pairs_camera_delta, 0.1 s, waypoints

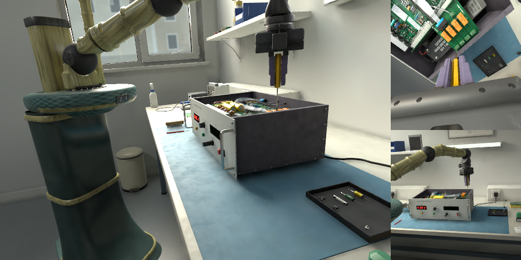R 215 -129 598, 7 96 28, 96 1 -29, 15. Camera 307, -8 -96 -27

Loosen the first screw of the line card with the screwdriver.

position x=+0 y=+3 z=+0 grip=-14
